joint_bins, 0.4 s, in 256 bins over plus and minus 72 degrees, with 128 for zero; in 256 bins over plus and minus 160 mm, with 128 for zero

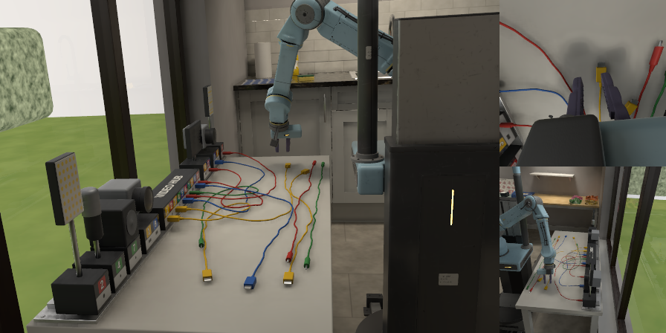R joints -86 50 -23 111 -16 12 74, 299 461 69, 37 7 -93, 14 -99 -2, 25. Torso joints 519. Base. Camera -1399 292 469, 95 16 -26, 15 -99 -6

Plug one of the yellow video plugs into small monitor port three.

122 132 123 132 135 126 138 90 128 128 128 128
